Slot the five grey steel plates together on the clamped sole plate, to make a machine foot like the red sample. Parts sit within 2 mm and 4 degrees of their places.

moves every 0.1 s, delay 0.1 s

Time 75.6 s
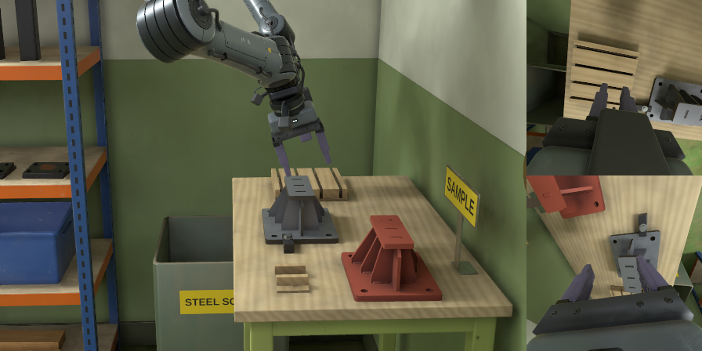C517 R525604609530594515405531498076e467523527 L529611697533594501504500400025e480503758

done
